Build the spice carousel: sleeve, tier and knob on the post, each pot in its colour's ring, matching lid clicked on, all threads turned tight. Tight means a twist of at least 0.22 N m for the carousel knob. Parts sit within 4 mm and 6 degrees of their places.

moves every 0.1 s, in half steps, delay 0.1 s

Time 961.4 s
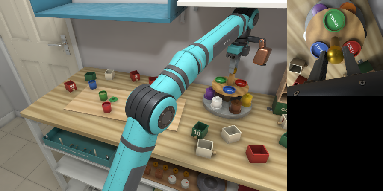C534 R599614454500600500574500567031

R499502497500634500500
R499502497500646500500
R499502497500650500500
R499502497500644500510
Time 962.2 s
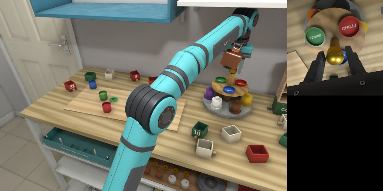C534 R599614454500600500587500451041

R498498499500458500500
R499496497500412500500
R497496497500376500500
R497496497500358500500
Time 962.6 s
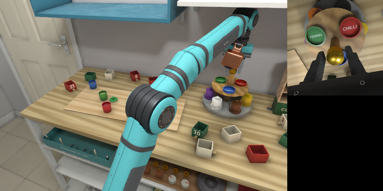C534 R599614454500600500597500474041

R496496498500352500500
R498496499500350500500
R498496499500348500500
R499496497500348500500
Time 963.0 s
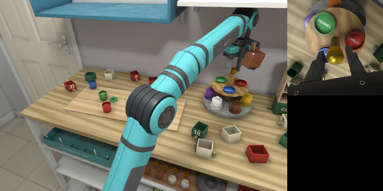C534 R599614454500600500586500551041

R497496497500348500500
R497496497503350499500
R496496498503350499500
R496496498502350501500
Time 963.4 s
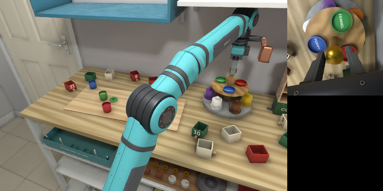C534 R599614454500600500521500598041

R498496499500348500500
R499496497500348500500
R499496497501348498500
R497496497502350501500
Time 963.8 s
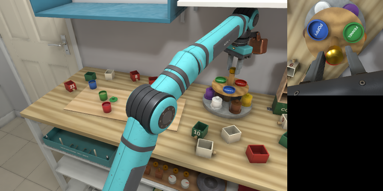C534 R599614454500600499442500582041

R497496497502350501500
R498496499500350500500
R498496499500350500500
R498494499500350500500
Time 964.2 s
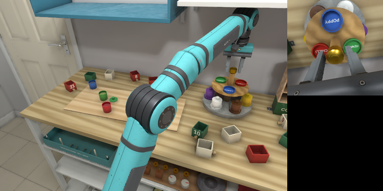C534 R599614454500600500401500513041

R497496497500348500500
R497496497500348500500
R497496497500348500500
R498496499500350500500
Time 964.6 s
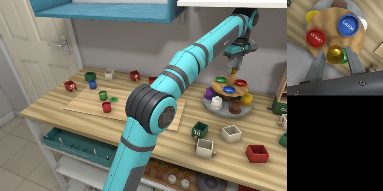C534 R599614454500600500423500436041

R498496499500350500500
R499496497499350502500
R499496497499350502500
R499496497500356500500
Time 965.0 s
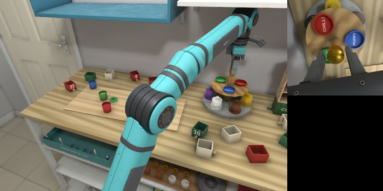C534 R599614454500600500494500400041

R496496498500394500500
R496496498500438500500
hold
R498496499500492500460
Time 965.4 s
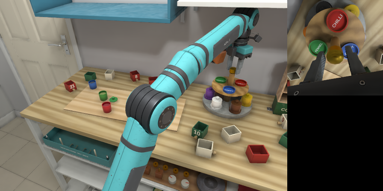C534 R599614454500600500547500412041

hold
hold
hold
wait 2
R497496497500546500500
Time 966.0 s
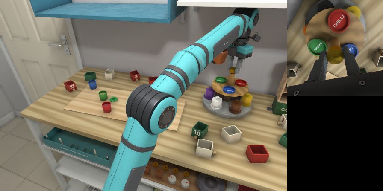C534 R599614454500600500549500413031

R497496497500592500500
R497496497500628500500
R496496498500642500500
R496496498500648500500
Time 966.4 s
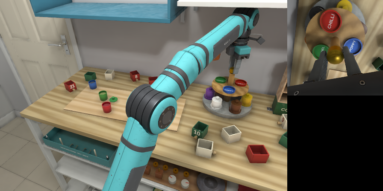C534 R599614454500600500494500400031

R496496498500650500500
R498496499500650500500
R498496499500650500500
R498496499500650500500
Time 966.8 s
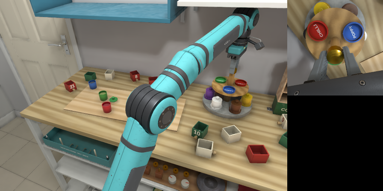C534 R599614454500600500423500436031

R498496499500652500500
R498496499500652500500
R498496499500652500500
R498496499500650500500
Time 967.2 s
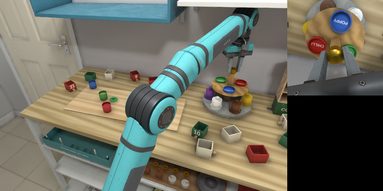C534 R599614454500600500401500513031

R498496499500650500500
R498496499500650500500
R498496499500652500500
R498496499500652500500
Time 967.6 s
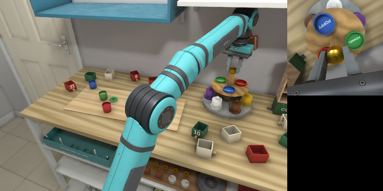C534 R599614454500600500442500581031

R500496500500652500500
R500496500500650500500
R500496500500650500500
R501496498500650500500
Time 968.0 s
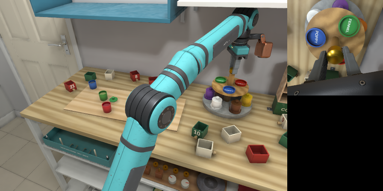C534 R599614454500600500520500598031

R499496497500652500500
R499496497500652500500
R499496497500652500500
R499496497500652500500
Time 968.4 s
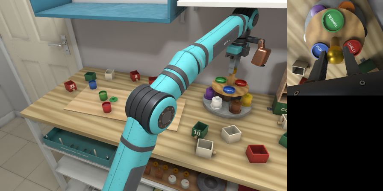C534 R599614454500600500585500552031

R499496497500650500500
R499496497500650500500
R499496497500644500510
R499496497500606500500
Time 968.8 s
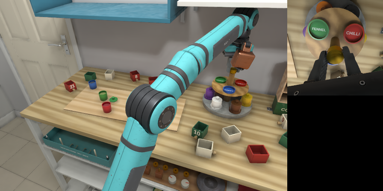C534 R599614454500600500596500474033

R499496497500562500500
hold
R496498498500500500500
R496498498500456500500
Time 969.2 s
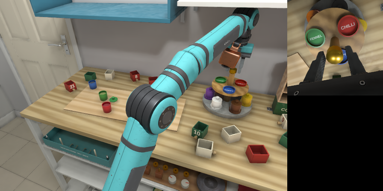C534 R599614454500600500586500450041

R496498498500410500500
R499496497500376500500
R499496497500358500500
R499496497500352500500
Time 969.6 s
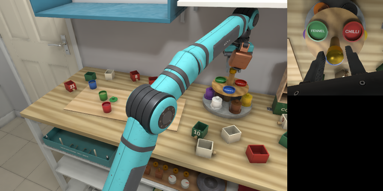C534 R599614454500600500600500503041

R496498498500350500500
R496498498500350500500
R496498498500350500500
R497496497503348499500
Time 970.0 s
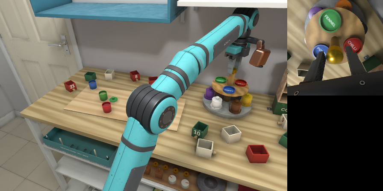C534 R599614454500600499566501575041

R499496497503348499500
R499496497502348501500
R498496499500350500500
R498496499500350500500
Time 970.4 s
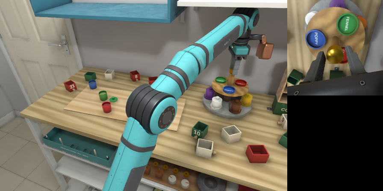C534 R599614454500600500490500599041

R496496498501350498500
R497496497503350499500
R497496497502348501500
R499496497500348500500
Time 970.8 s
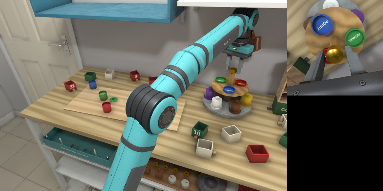C534 R599614454500600500420500560041

R498498499500348500500
R498498499500350500500
R496496498500350500500
R497496497500350500500
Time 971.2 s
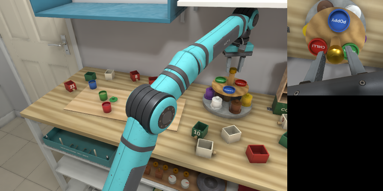C534 R599614454500600500402500483041

R497496497500350500500
R499496497500348500500
R498496499500348500500
R498496499499348502500
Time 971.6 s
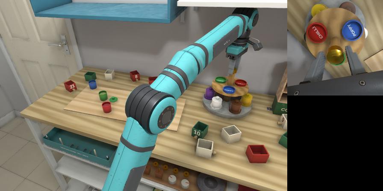C534 R599614454501600500446500416041

R498498499499350502500
R499498497500350500500
R499498497500358500500
R497496497500394500500
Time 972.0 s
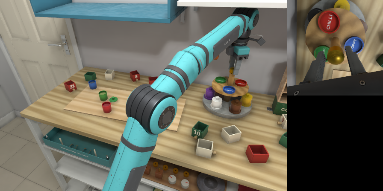C534 R600614454500600500524500403041

hold
hold
R496496498500492500460
hold
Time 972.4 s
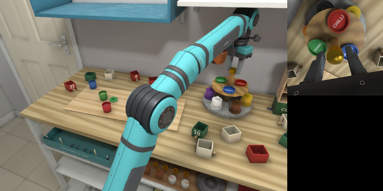C534 R599614454500600500549500413032

hold
hold
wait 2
R498496499500546500500
R498496499500592500500
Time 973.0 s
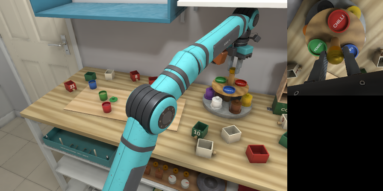C534 R599614454500600500545500411031

R498496499500628500500
R498496499500642500500
R498496499500648500500
R498496499500646500500
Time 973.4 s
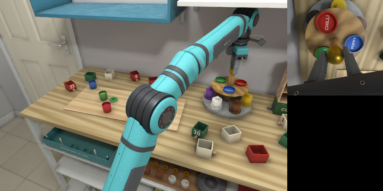C534 R599614454500600500475500403031

R498496499500620500500
R498496499500592500500
R498496499500568500500
R498496499500558500500
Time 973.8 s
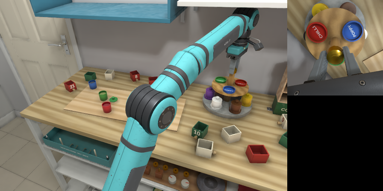C534 R599614454500600500426500433031

R498496499500552500500
R498496499500556500500
R498496499500580500500
R498496499500610500500
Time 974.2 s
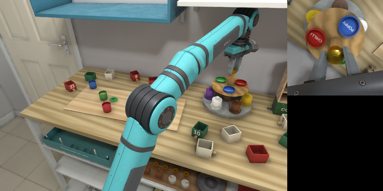C534 R599614454500600500408500460031

R498496499500634500500
R498496499500640500500
R498496499500618500500
R498496499500590500500
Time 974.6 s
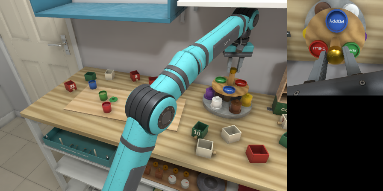C534 R599614454500600500404500529031

R500496500500568500500
R500496500500558500500
R500496500500554500500
R498496499500556500500
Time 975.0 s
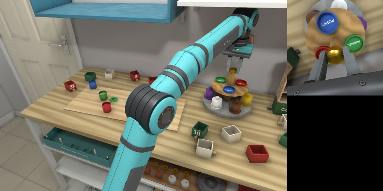C534 R599614454500600500420500560031

R498496499500580500500
R498496499500610500500
R498496499500634500500
R498496499500644500500
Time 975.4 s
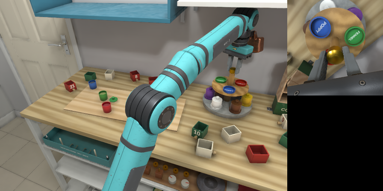C534 R599614454500600500460500592031

R499496497500648500500
R499496497500650500500
R499496497500652500500
R499496497500648500500
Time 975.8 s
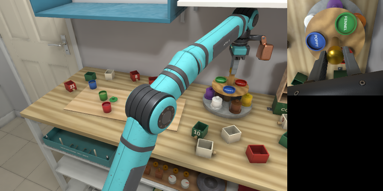C534 R599614454500600500539500592031

R499496497500622500500
R499496497500592500500
R499496497500568500500
R499496497500556500500
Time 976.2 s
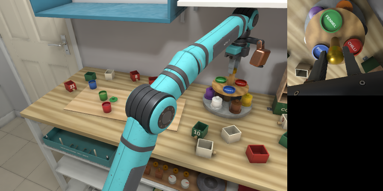C534 R599614454500600500583500555031

R499496497500552500500
R499496497500556500500
R499496497500580500500
R497496497500610500500
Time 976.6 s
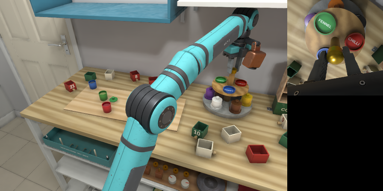C534 R599614454500600500597500526031

R497496497500632500500
R497496497500636500510
R497496497500604500500
hold
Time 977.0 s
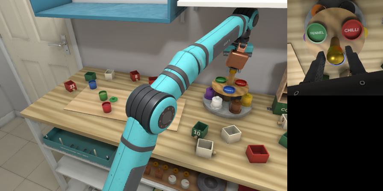C534 R599614454500600500591500459041

R499498497
hold
hold
R496496498500494500500
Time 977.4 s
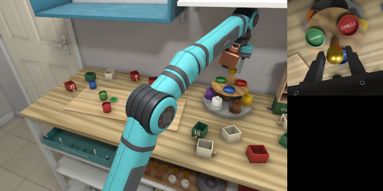C534 R599614454500600500586500449041

R496496498500454500500
R498496499500410500500
R499496497500374500500
R499498497500358500500
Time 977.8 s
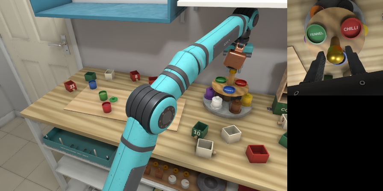C534 R599614454500600500599500484041

R497498497500352500500
R496498498500350500500
R496496498500350500500
R498496499503350499500
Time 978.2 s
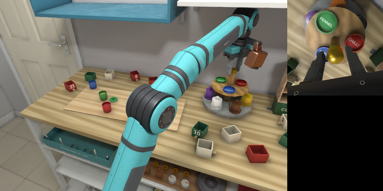C534 R599614454500600499580501560041

R499496497503350499500
R499496497500350500500
R497496497500348500500
R496496498500348500500
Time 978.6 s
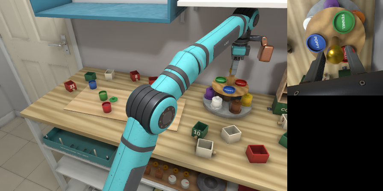C534 R600614454500600500511501599041

R496498498502348501500
R496496498503350499500
R499498497503350499500
R499496497501350498500
